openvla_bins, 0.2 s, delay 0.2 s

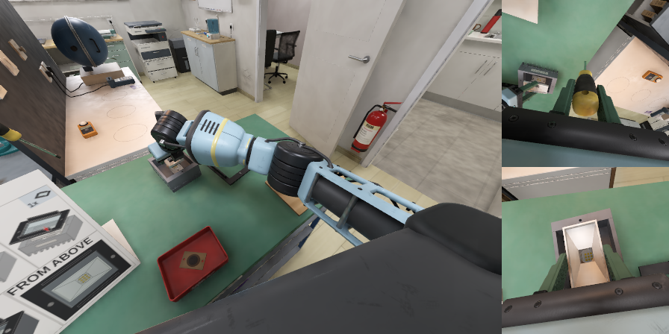R -286 -38 595, -43 26 87, 69 -52 50, 55. L -555 -96 339, 0 40 92, -83 -51 23, 33. Base. Head -18 47. Camera 499, 0 -69 -73

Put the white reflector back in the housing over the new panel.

128 129 129 128 128 128 121 128 128 128 128 128 128 1 128 128 128 128 128
